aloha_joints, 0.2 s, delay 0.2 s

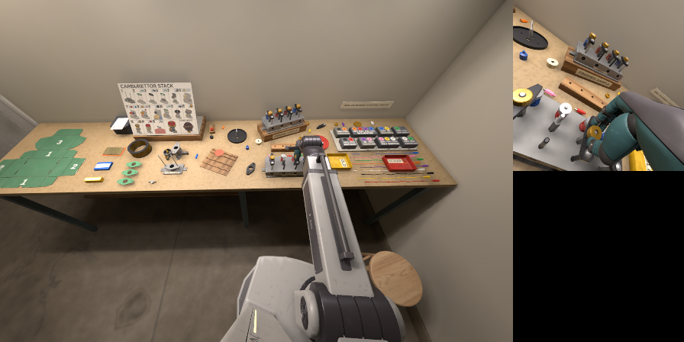R joints -17 87 49 -4 -51 7, 657 193 976, -2 1 -100, 98 20 -1, 17, tips 15 30 122, 23 62 123, 6 62 123, -8 29 64, -17 31 56. Torso joints 709. Base. Camera 22 197 1678, 54 19 -82, 34 -94 0
[-0.296, 1.511, 0.049, -0.063, -0.883, 0.125, 0.18, 0.015, 0.030, 0.122, 0.023, 0.062, 0.123, 0.006, 0.062, 0.123, -0.008, 0.029, 0.064, -0.017, 0.031, 0.056, 0.709, 0.000, 0.000, 0.000]

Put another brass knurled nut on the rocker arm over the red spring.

[-0.450, 1.514, 0.091, -0.599, -1.264, 1.240, 0.02, 0.016, 0.048, 0.115, 0.021, 0.051, 0.121, 0.006, 0.053, 0.119, -0.008, 0.029, 0.063, -0.016, 0.031, 0.057, 0.709, 0.000, 0.000, 0.000]
